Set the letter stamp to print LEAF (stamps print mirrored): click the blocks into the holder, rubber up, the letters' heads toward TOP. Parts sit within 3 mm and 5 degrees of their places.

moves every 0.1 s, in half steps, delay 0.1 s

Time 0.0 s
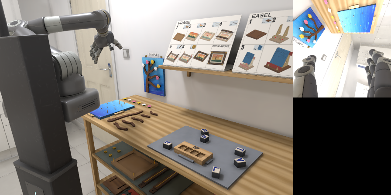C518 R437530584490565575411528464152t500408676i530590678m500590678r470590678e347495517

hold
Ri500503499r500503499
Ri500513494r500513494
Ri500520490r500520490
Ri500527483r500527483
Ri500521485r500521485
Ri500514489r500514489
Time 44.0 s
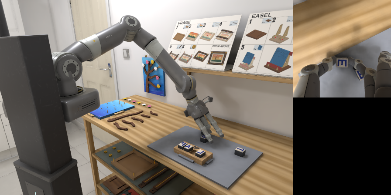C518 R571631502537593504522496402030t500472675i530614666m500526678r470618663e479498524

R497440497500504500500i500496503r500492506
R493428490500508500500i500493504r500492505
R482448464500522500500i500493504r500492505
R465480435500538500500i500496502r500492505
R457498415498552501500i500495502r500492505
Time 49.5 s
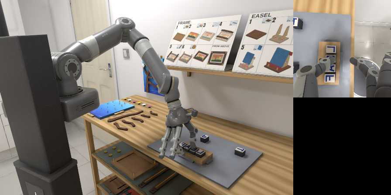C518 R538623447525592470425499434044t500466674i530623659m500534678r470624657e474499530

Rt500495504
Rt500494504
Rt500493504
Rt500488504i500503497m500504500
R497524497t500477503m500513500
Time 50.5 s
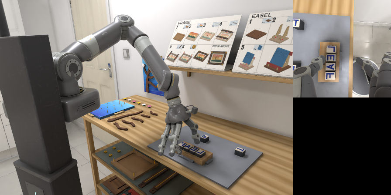C518 R537618447523592470425497434099t500432676i530622659m500554678r470625657e471495530

R458418505t500513500
R459428504t500510500
R470450503
R484472501
R494488500
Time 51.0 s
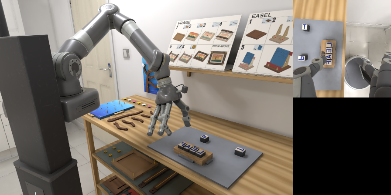C518 R527597448523592469425496434091t500441676i530622659m500555678r470625657e455481532

hold
hold
hold
hold
hold
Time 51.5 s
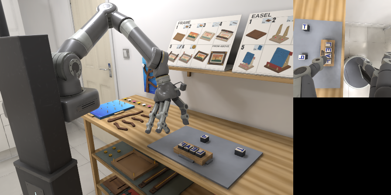C518 R526596448522592469425496434090t500442676i530622659m500555678r470625657e454481532

hold
hold
hold
hold
hold
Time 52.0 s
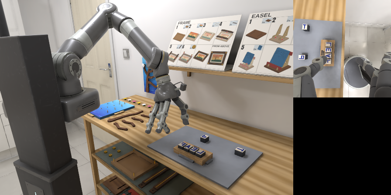C518 R526596448522592469425496434090t500442676i530622659m500555678r470625657e454481532

done
